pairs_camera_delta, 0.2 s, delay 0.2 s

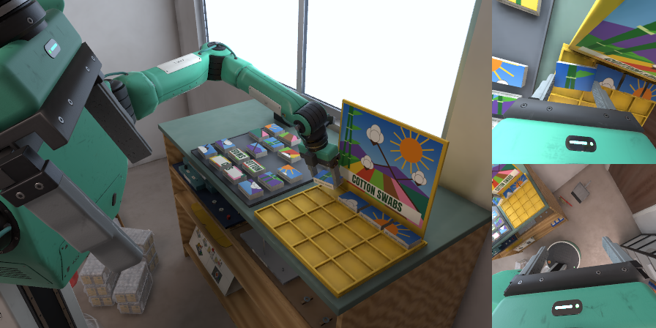R -88 19 274, 41 70 58, 16 57 -81, 110. L 235 39 1090, 32 76 56, 63 27 -73, 74. Base. Camera 673, -5 -86 -51

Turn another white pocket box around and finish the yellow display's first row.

R: position x=+0 y=+0 z=+0 | L: position x=+12 y=+0 z=+6 rotation rx=+0.7 ry=+7.8 rz=+3.7 grip=-2 | base forward=+0 left=+0 turn_left=+0.0
